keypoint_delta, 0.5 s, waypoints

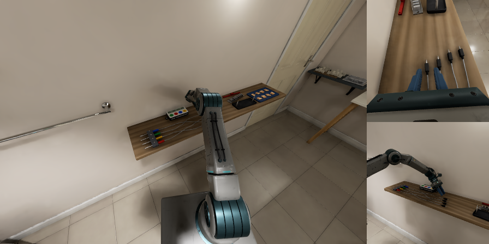R 185 635 801, 59 75 31, 47 0 -88, 28. Base. Camera 686, 0 70 71, 100 0 0

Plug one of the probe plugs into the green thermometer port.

R516533512501499500501499500 B500500500
